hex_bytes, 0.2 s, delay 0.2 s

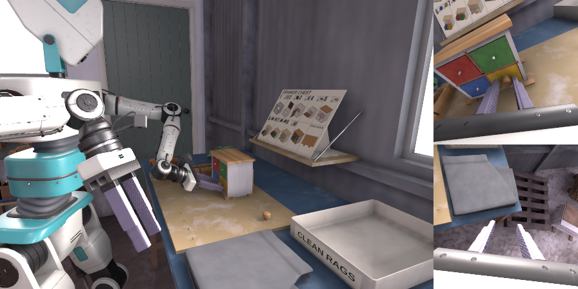R -130 265 414, 44 88 -16, -5 -15 -99, 55. L 4 395 976, 81 41 43, 34 28 -90, 34. Base. Camera 448, 0 22 98, 100 0 0

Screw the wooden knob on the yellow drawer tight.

80080080080080080092F8067F47F75987FB2DEBCF800800800
